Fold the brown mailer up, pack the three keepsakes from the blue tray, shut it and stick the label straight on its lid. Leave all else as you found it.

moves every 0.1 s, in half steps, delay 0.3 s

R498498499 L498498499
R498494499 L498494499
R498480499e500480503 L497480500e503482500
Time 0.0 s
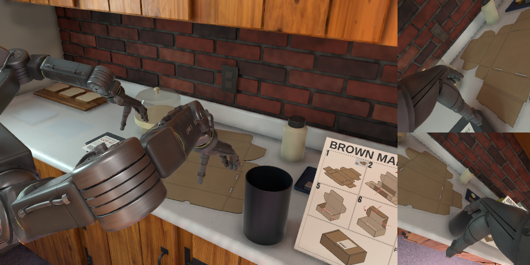C528 R510621430500600500571500570080t513490603i518589604m503590605r489590602l476588586e476566340 L444633522500600500429500430081t513510603i518411604m503410605r489410602l476412586e353583523

R496462499e500462503 L497462500e500464500
R496444499e500448503 L496446499e500450500
R496438499e500446503 L497440497e501448498
R498442499e500448503 L497442497e503450500
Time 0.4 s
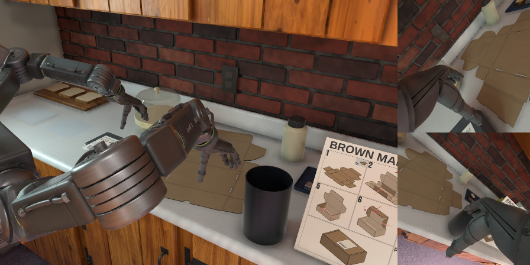C528 R510618430500600500571500570080t513490603i518589604m503590605r489590602l476588586e476563340 L444630522500600500429500430081t513510603i518411604m503410605r489410602l476412586e353580523

R498448499e500450503 L498448499e503452500
R498456499e503452503 L497456500e502454501
R497470500e505460504 L497470500e503464503
L497486500e502480501
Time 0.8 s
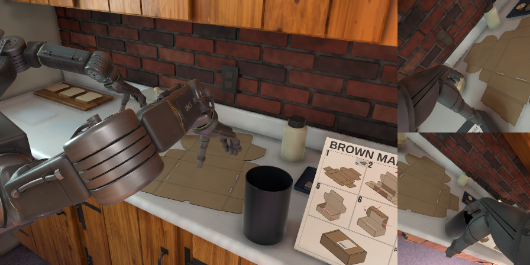C528 R510608430500600500571500570080t513490603i518589604m503590605r489590602l476588586e475554340 L444619522500600500429500430081t513510603i518411604m503410605r489410602l476412586e353571523

hold
hold
hold
hold
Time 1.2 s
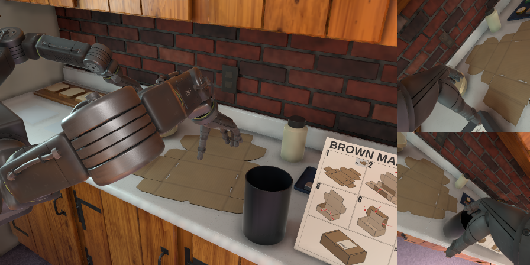C528 R510605430500600500571500570080t513490603i518589604m503590605r489590602l476588586e476549341 L444616522500600500429500430081t513510603i518411604m503410605r489410602l476412586e353566523

R497498497
R500498494
R506496484500502497500e494498492
R512494468e487498481
R518492452500504497500e479500469
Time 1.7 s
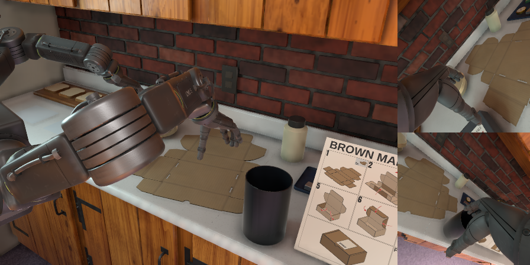C528 R510604430500600500571500570080t513490603i518589604m503590605r489590602l476588586e476549340 L444616522500600500429500430081t513510603i518411604m503410605r489410602l476412586e353566523

R523494438500504497500e475506459
R526498425501506496500e468512451
R526502416e466520444
R524508412504504498500e463530439
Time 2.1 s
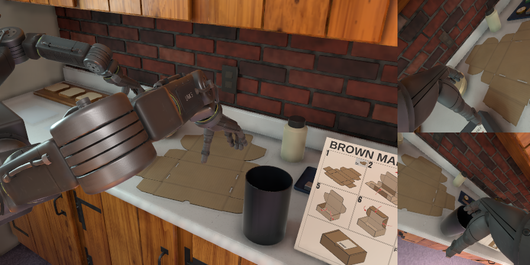C528 R514604422501600500572499569080t513490603i518589604m503590605r489590602l476588586e473550335 L444616522500600500429500430081t513510603i518411604m503410605r489410602l476412586e353566523

R518516412504502501500e463538439
R510524419507500504500e465546440
R504532429507496504500e471558442
R496540444510492504500e477564451
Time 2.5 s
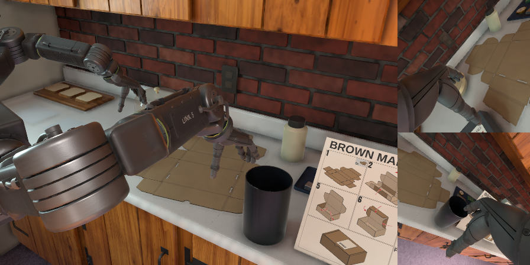C528 R519605408502600503574496567080t513490603i518589604m503590605r489590602l476588586e466555324 L444616522500600500429500430081t513510603i518411604m503410605r489410602l476412586e353566523

R490546460512488505500e484572457
R486546477512486505500e489574464
R481544491512482505500e497570476
R478542504513482503500e500564484
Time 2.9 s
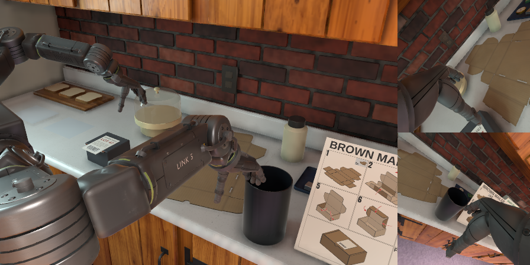C528 R519612397499600510571494570080t513490603i518589604m503590605r489590602l476588586e461566314 L444616522500600500429500430081t513510603i518411604m503410605r489410602l476412586e353566523

R480536511511482502500e505558491
R480528517510484501500e508550497
R483522517507486501500e510536501
R485516514506488500500e507528501
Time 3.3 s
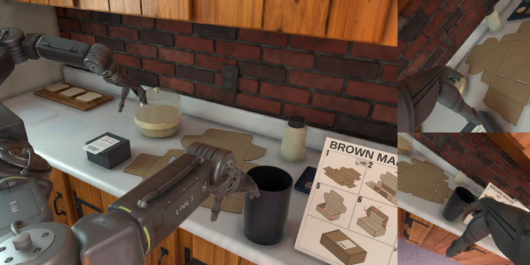C528 R516620397496598518564489576080t513490603i518589604m503590605r489590602l476588586e460578310 L444616522500600500429500430081t513510603i518411604m503410605r489410602l476412586e353566523

R489508509e506516502
Re503512500
hold
hold
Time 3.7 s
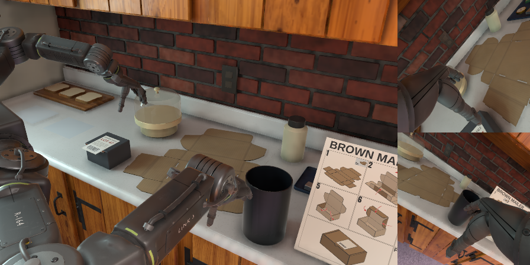C528 R514623400494598521557486581080t513490603i518589604m503590605r489590602l476588586e461583310 L444616522500600500429500430081t513510603i518411604m503410605r489410602l476412586e353566523

hold
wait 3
R496498499
hold
hold
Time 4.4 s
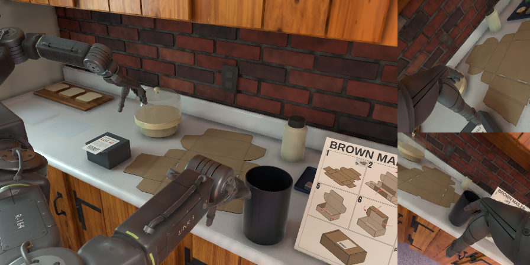C528 R513623400494598521557486581080t513490603i518589604m503590605r489590602l476588586e461584310 L444616522500600500429500430081t513510603i518411604m503410605r489410602l476412586e353566523

R496498499
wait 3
B502494501
B505484503
R501500498 B509472506
B513461508
B516452510
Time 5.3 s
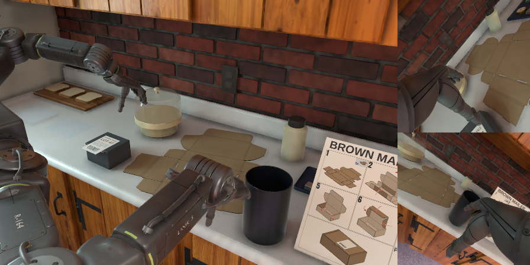C528 R514623399494598521557486581080t513490603i518589604m503590605r489590602l476588586e464584309 L445616522500600500429500429081t513510603i518411604m503410605r489410602l476412586e355566521

B518447511
B518444512
B518444511
B517447511
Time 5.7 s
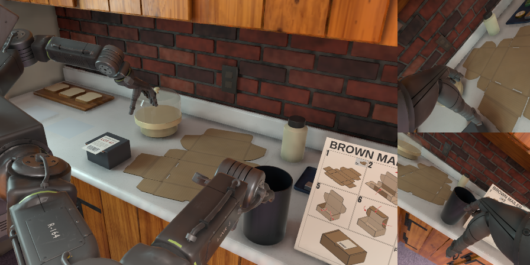C528 R531623395493598521555486582080t513490603i518589604m503590605r489590602l476588586e485584302 L459616515500600500431500428081t513510603i518411604m503410605r489410602l476412586e371566512

B516453510
B513462508
B509472505
B505484503
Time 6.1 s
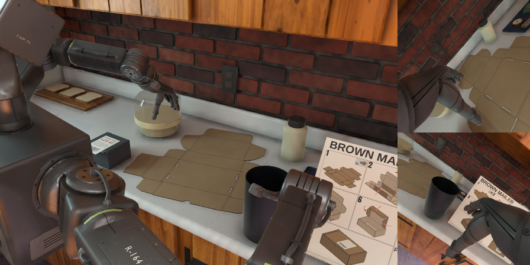C528 R554623388492598521552486584080t513490603i518589604m503590605r489590602l476588586e510584295 L478616506500600500434500425081t513510603i518411604m503410605r489410602l476412586e388566501

hold
hold
hold
hold
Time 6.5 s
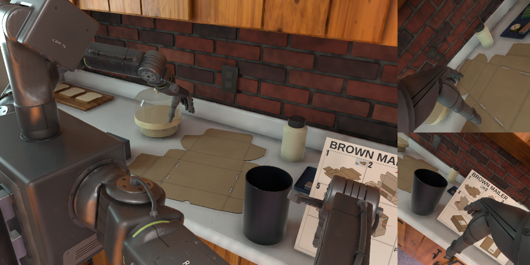C528 R564624386492598521551486585080t513490603i518589604m503590605r489590602l476588586e518584292 L487616503499600500435500424081t513510603i518411604m503410605r489410602l476412586e394566497

hold
hold
hold
hold
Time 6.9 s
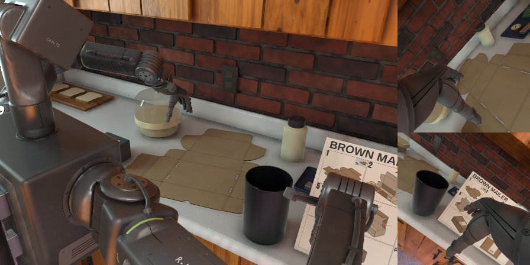C528 R563623387492598520551486585080t513490603i518589604m503590605r489590602l476588586e518584293 L485616504500600500435500424081t513510603i518411604m503410605r489410602l476412586e395566497

hold
hold
hold
hold
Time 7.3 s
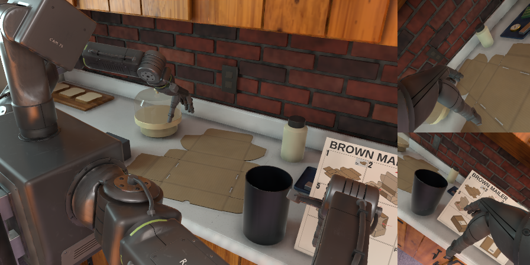C528 R563623386492598521551486585080t513490603i518589604m503590605r489590602l476588586e518584293 L486616503500600500435500424081t513510603i518411604m503410605r489410602l476412586e395566497

E504511
E511528
E515539
E513533
